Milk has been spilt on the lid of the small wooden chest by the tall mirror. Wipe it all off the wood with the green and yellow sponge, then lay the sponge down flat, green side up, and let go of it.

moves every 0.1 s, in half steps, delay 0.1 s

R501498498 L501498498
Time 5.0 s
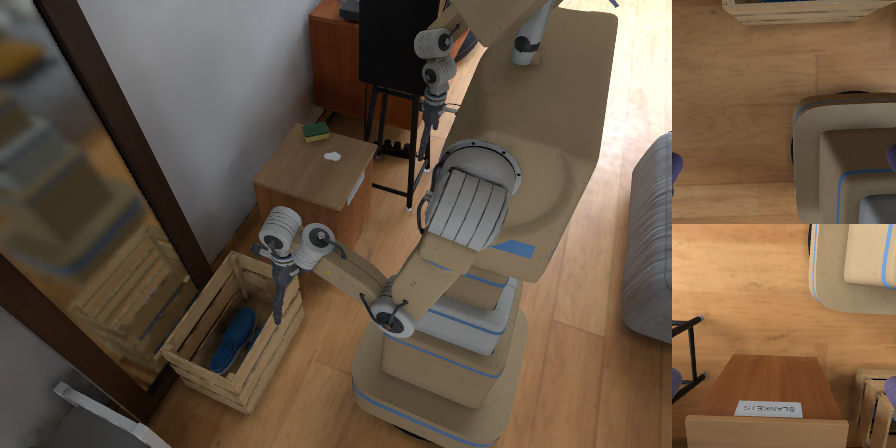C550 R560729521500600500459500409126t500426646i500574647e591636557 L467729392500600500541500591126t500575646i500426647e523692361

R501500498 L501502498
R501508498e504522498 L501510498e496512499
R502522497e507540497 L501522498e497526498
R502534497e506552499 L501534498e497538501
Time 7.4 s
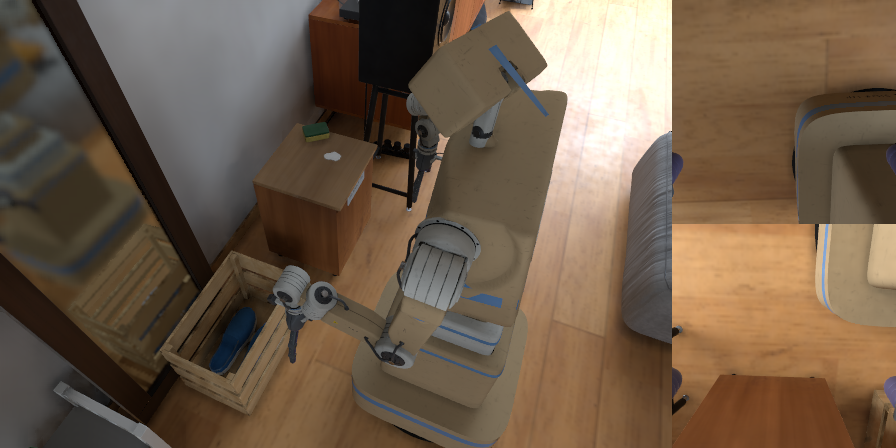C550 R561775520500600500459500409126t500426646i500574647e595692557 L470780390506600498541500591126t500575646i500426647e527739365

hold
R501498498
hold
R498498499t500503500i500497500
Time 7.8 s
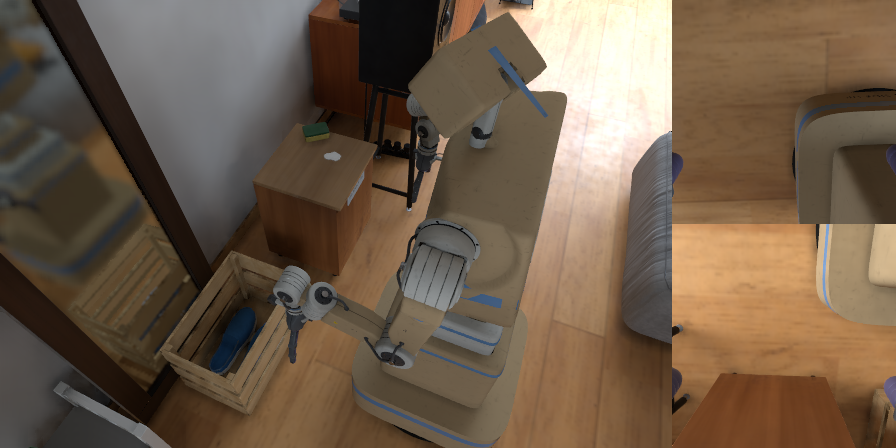C550 R561775521500600500459500409126t500426646i500574647e594692557 L470780390505600498541500591126t500575646i500426647e527740365

R487498508503504502500t500505502i500492503
R470498523505510503500t500503500i500498500e485488504
R451496542509516508500t500506502i500490503e476474508
R433496554512522511500t500499499i500502499e466472508
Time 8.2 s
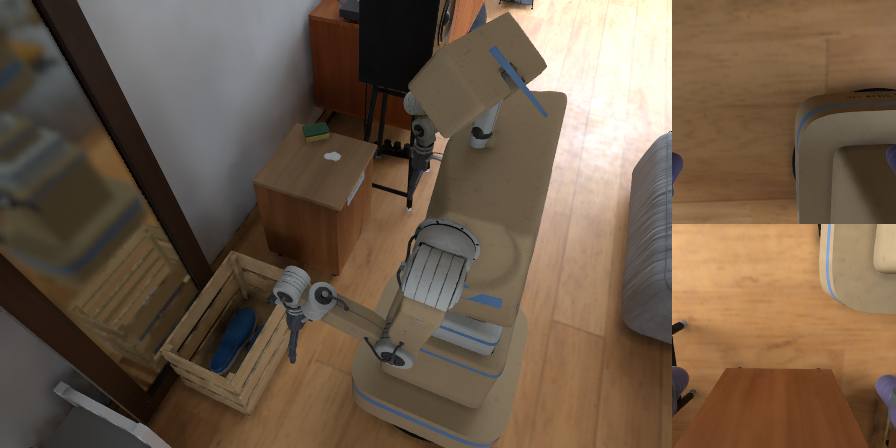C550 R556775524498600503454501411122t500430647i500569648e593691557 L470780390505600498541500591126t500575646i500426647e527740365

R423496562514526512500t500504501i500493502e459476504
R417496567516526513500t500497499i500505498e456478502
R416496569517526514500t500498499e455484499
R417496567517528514500e456496495
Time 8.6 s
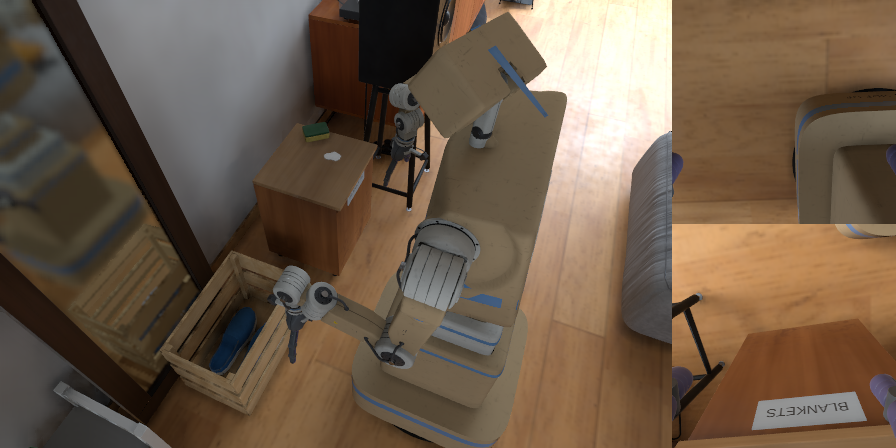C550 R539775538491599514439506421119t500431647i500567648e585686558 L470780390505600498541500591126t500575646i500426647e527739365

R414496568516528516500e456504490
R413496570516528516500e454510486
R413496570517528514500e448508485
R414496568517528514500
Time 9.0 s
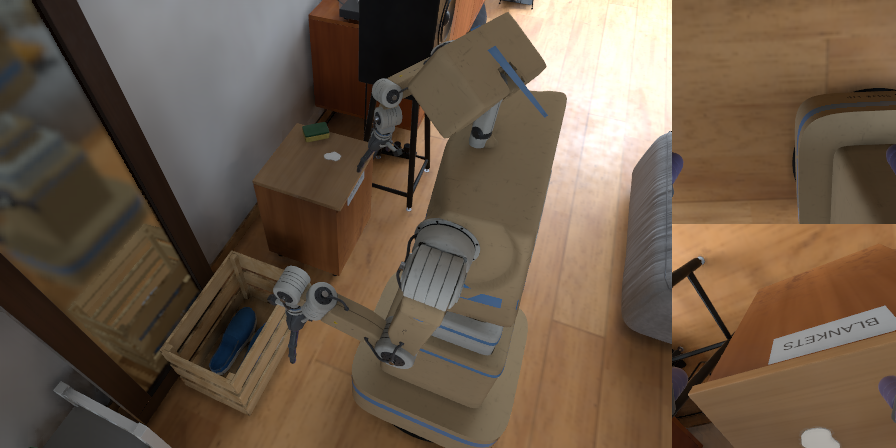C550 R521775554486595527423507436124t500429646i500570647e576686557 L470780390505600498541500591126t500575646i500426647e527740365

R416496569517526514500
R414496568517526514500
R414496568517528514500
R414498568517528514500
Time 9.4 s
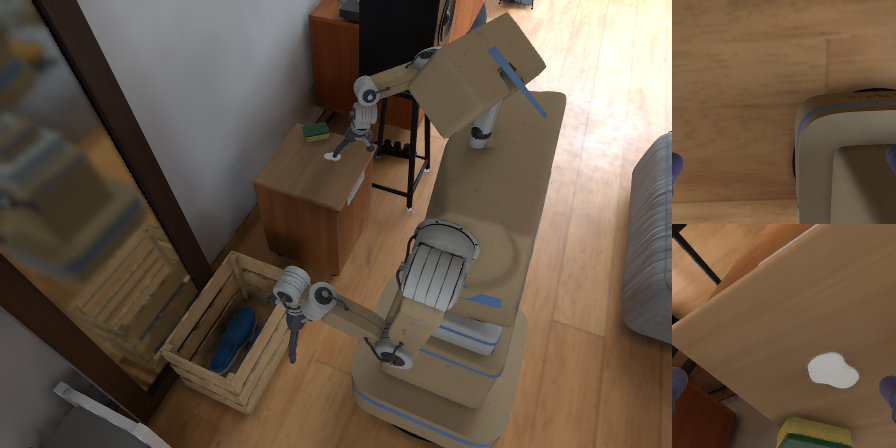C550 R502774569485590540412506453124t500429646i500570647e563687552 L470780390505600498541500591126t500575646i500426647e527740365

R420498562517526514500
R429498556516522513500
R444498544512518511500
R462498528510512507500
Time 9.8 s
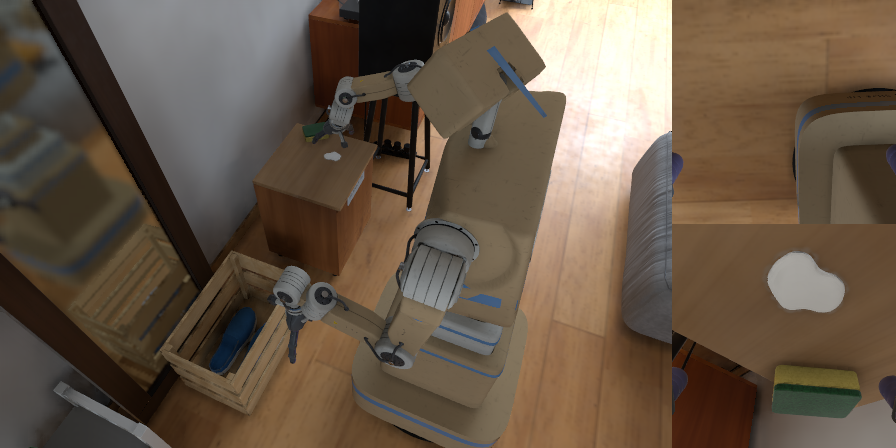C550 R486774583486584552404502471125t500429646i500570647e547690540 L470780390505600498541500591126t500575646i500426647e527740365

R482498512507506504500
hold
hold
hold
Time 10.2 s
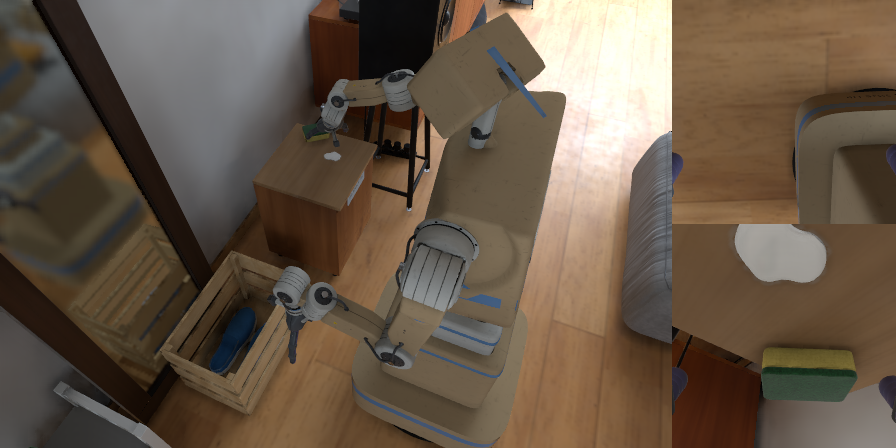C550 R482774586486582555403500475125t500429646i500570647e539692531 L470780390505600498541500591126t500575646i500426647e527740365

hold
hold
R502494497
L500502500
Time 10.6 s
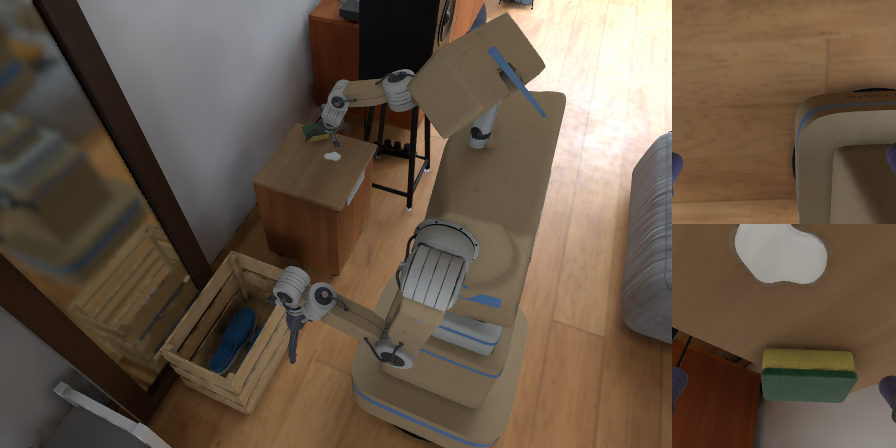C550 R482774586486582555403500475125t500429646i500570647e540692531 L470780390505600498541500591126t500575646i500426647e527740365

Re501502506 L501506498e494506498
Re506506516 L501512498e493514496
Re507508519 L503516499e496520499
Re503508517 L500518500e496522502
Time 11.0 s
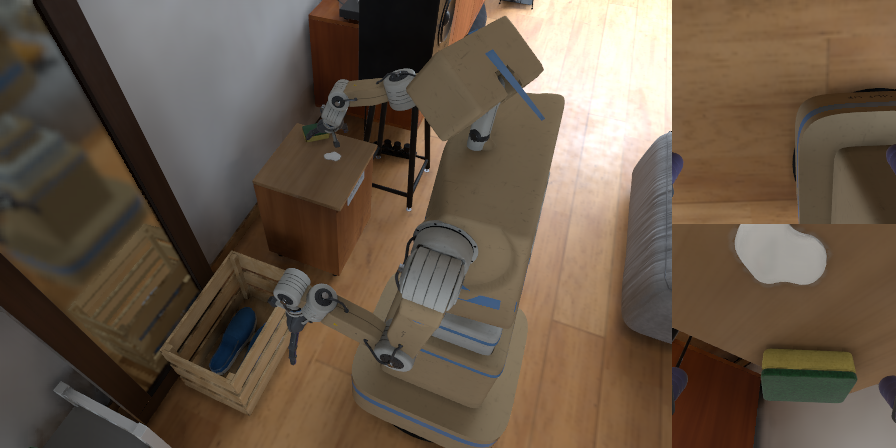C550 R482774586486582555403500475125t500429646i500570647e540692533 L470782390505600498541500591126t500575646i500426647e527741364

R504494498e505508518 L501522498e497524505
Re506512521 L501528498e498530503
Re504514519 L504532498500500500500e498534503
R501494498e502516518 L507540497499500497500e497536501
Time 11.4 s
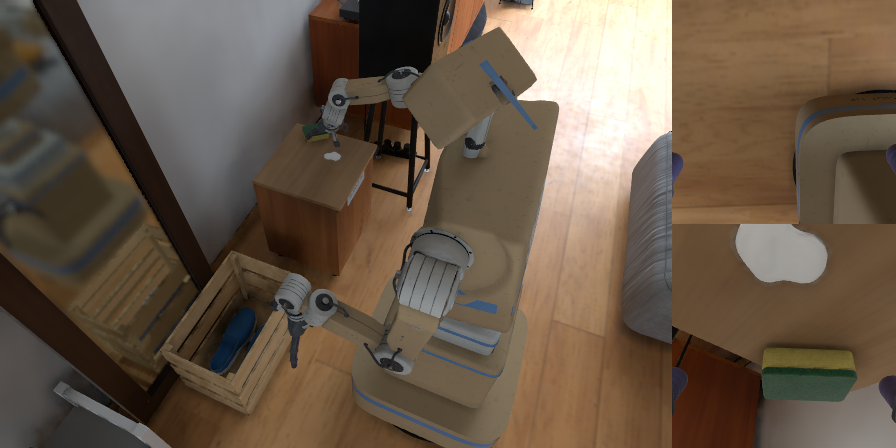C550 R482774586486582555403500475125t500429646i500570647e542694538 L470788390505600498541500591126t500575646i500426647e527747364

Re502518518 L508546496498500496500e497540501
Re501520517 L508550496498500496500e497542501
Re501522517 L511552495498500496500e500544500
Re500522514 L511552495498500496500e503544499
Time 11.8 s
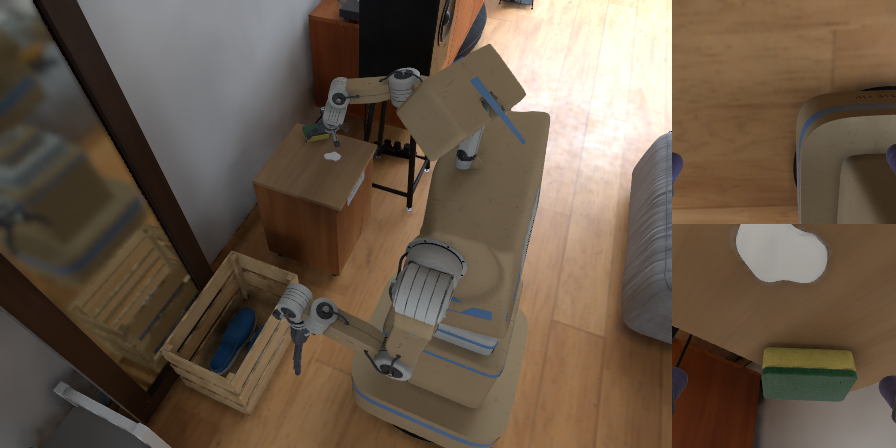C550 R482774586485582555403500474125t500429646i500570647e544698543 L472799389508600496541500591126t500575646i500426647e527755364

Re498524513 L512556493499500494500e503544499
Re497524512 L512558493499500494500e503544499
Re495522511 L513558494498500496500e501544498
Re493524510 L513556494498500496500e501544498
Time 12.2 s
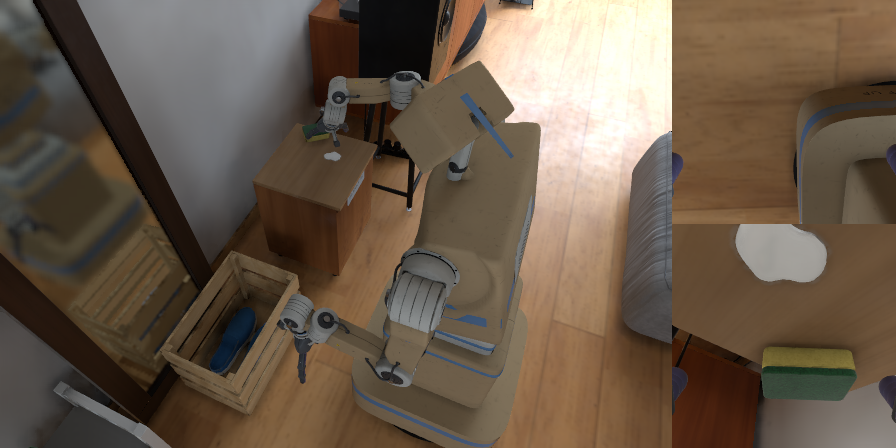C550 R482774586485582555403500474125t500429646i500570647e545703547 L474811388512599495541500591126t500575646i500426647e528765364

Re494524508 L514556493499500494500e501544498
Re493524507 L513556494499500494500e500544500
Re493518507 L513554494496500495500e500544500
Re490502508 L512550493498500496500e500544500
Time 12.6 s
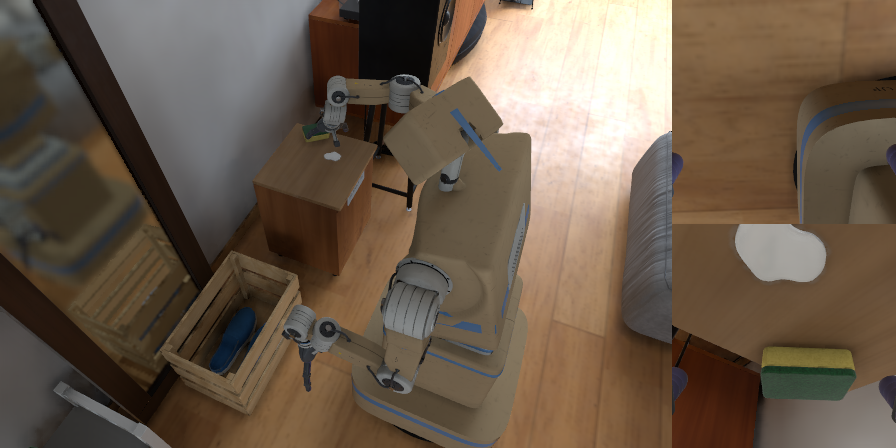C550 R482774586485582555403500474125t500429646i500570647e544707549 L477824387516599493541500591126t500575646i500426647e529774363

Re489492505 L512546493499500494500e500544500
Re491494503 L512544493499500494500e500544500
R502498497e492496502 L512538493498500496500e500538500
Re493496500 L511534495498500496500e502532501
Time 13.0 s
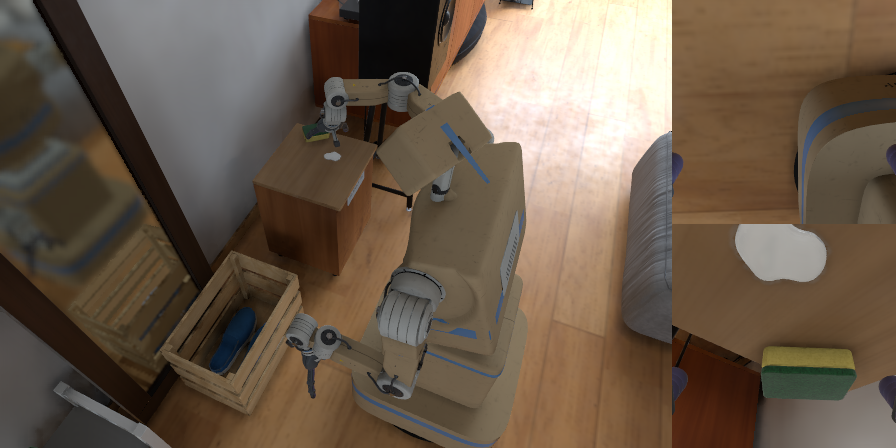C550 R482774586485582555403500474125t500429646i500570647e543707551 L479834386519598491541500591126t500575646i500426647e530783363

Re494498498 L509530497e500524500
R501498498e494500498 L509526497499500497500e500520500
L508520496499500497500e500516500
R501500498 L505514496e499512502
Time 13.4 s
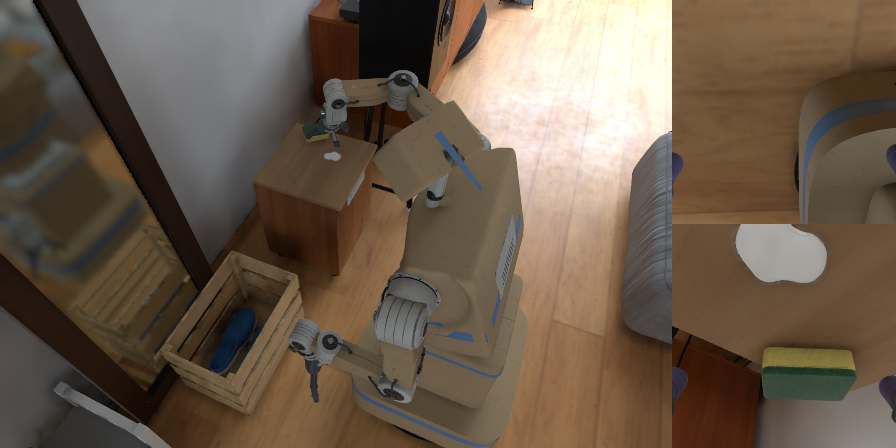C550 R482774586486582555403500475125t500429646i500570647e543706552 L481840385522597490541500591126t500575646i500426647e530789363

L503508499e497508501
Le497504501
L501500498
hold
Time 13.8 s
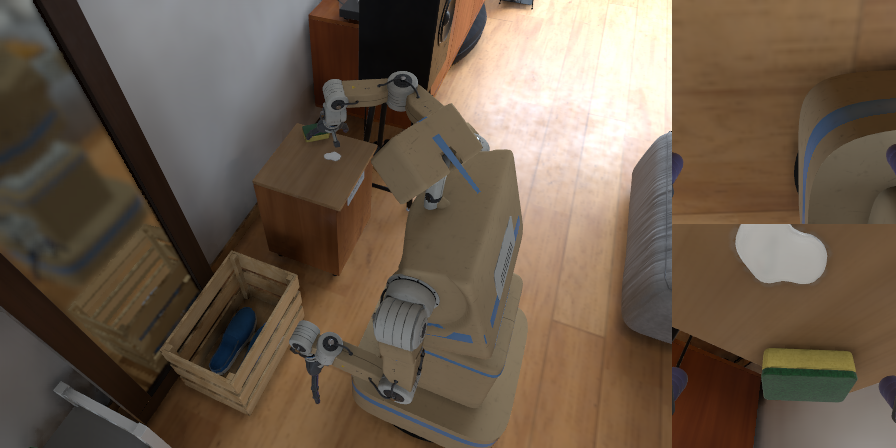C550 R482774586486582555403500475125t500429646i500570647e543707552 L482842385522597490541500591126t500575646i500426647e531791363

hold
R500498500e493498496
R493496507e488490489
R483492515e481484482
